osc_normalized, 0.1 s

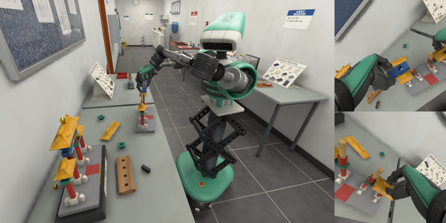R 501 -241 192, 3 0 -100, 100 -9 3, 7, tips 15 36 124, 24 58 125, 7 58 125, -10 43 56, -22 42 51. L 503 -27 323, 0 0 -100, -99 16 0, 19, tips 15 -30 124, 23 -64 125, 6 -64 125, -10 -43 56, -22 -41 51. Base. Camera 584 909 672, -21 -84 -50, -98 22 3

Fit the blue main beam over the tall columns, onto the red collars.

[0.000, 0.001, -0.004, 0.000, 0.000, 0.000, 1.00, 0.000, 0.000, 0.000, 0.000, 0.000, 0.000, 0.000, 0.000, 0.000, 0.000, 0.000, 0.000, 0.000, 0.000, 0.000, 0.000, 0.000, 0.000, 0.000, 0.000, 0.000, 0.91, 0.000, 0.000, 0.000, 0.000, 0.000, 0.000, 0.000, 0.000, 0.000, 0.000, 0.000, 0.000, 0.000, 0.000, 0.000, 0.000, 0.000, 0.000]
